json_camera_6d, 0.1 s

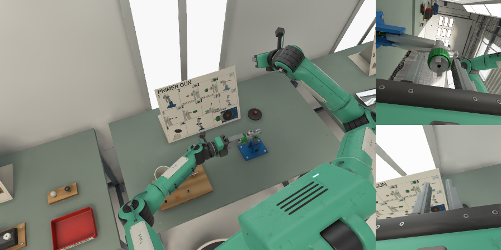R 287 -274 1052, -24 -27 93, 95 -26 17, 26. L 231 65 1157, 93 -30 19, 0 -53 -85, 48. Base. Camera 1180, -1 -55 -84
{"right": {"position": [0.287, -0.274, 1.052], "rotation": [-0.200, -0.927, -0.319, 0.950, -0.263, 0.166], "gripper": 0.026}, "left": {"position": [0.231, 0.065, 1.157], "rotation": [-0.359, -0.793, 0.493, -0.001, -0.528, -0.849], "gripper": 0.048}, "base": [0.000, 0.000, 0.000]}

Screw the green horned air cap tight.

{"right": {"position": [0.287, -0.274, 1.052], "rotation": [-0.200, -0.927, -0.318, 0.950, -0.263, 0.166], "gripper": 0.026}, "left": {"position": [0.231, 0.065, 1.158], "rotation": [-0.318, -0.461, 0.828, -0.165, -0.833, -0.528], "gripper": 0.048}, "base": [0.000, 0.000, 0.000]}
